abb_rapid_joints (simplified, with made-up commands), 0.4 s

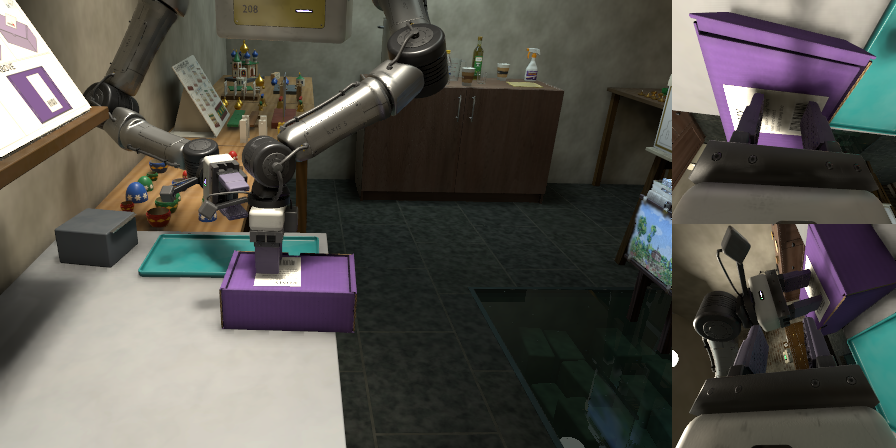R joints 21 28 -66 100 132 23 -9, 469 2 980, 76 63 -17, -13 -11 -98, 45. L joints 66 17 -102 68 72 -64 -24, 559 83 911, 3 0 -100, -99 -12 -3, 47. Torso joints 529. Base. Camera 1405 285 1340, -92 -10 -38, -12 99 4
T_ROB_R: MoveAbsJ [20.7,27.7,-66.0,100.5,132.5,22.8,-9.2], v10, fine, tool0;
T_ROB_R: g_MoveTo 45.3;
T_ROB_L: MoveAbsJ [66.1,16.6,-102.5,68.3,72.2,-63.6,-24.2], v10, fine, tool0;
T_ROB_L: g_MoveTo 47.4;
Set_torso [529.4];
Set_base [0.0,0.0,0.0];

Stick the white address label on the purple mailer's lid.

T_ROB_L: MoveAbsJ [65.5,16.8,-102.6,68.7,71.6,-63.3,-23.8], v20, fine, tool0;
